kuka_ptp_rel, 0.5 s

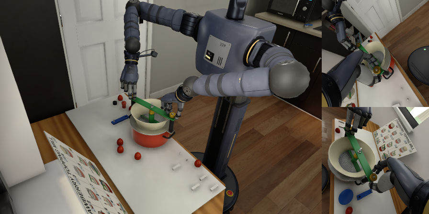R joints 101 66 -116 127 75 -38 13, 434 -178 201, 0 0 -100, 61 79 0, 34, tips 15 22 124, 23 71 126, 6 72 126, -10 40 66, -22 40 59. L joints 110 36 -126 125 100 -26 -15, 369 37 199, 0 1 -100, 1 100 1, 34, tips 15 -22 124, 23 -71 125, 6 -71 125, -10 -40 66, -22 -39 59. Torso joints 780. Camera 925 634 827, -51 -63 -59, -80 59 6

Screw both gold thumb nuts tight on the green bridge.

R: PTP_REL {A1 -7.32, A2 -3.08, A3 9.64, A4 -11.21, A5 32.53, A6 -9.28, A7 -52.24}
R: GRIP(34.2)
R: SET_little({little_x 0.9, little_y -1.0, little_z 0.6})
L: PTP_REL {A1 -7.38, A2 2.86, A3 7.95, A4 9.59, A5 -45.86, A6 -17.05, A7 64.62}
L: GRIP(34.1)
L: SET_little({little_x 0.8, little_y 0.1, little_z 1.0})
